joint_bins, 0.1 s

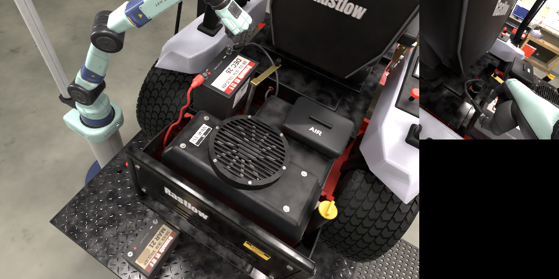R joints -14 28 21 23 -12 93 24, 556 244 1355, -8 24 -97, 99 10 -5, 17, tips 15 24 125, 15 70 125, 7 44 74, -10 40 67, -21 39 59. Camera 859 -480 1929, -23 50 -83, 84 54 9

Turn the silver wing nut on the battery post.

134 128 132 127 133 130 112 45 128 128 128 128 128 128 128 128 128 128 128 128 128 128 128
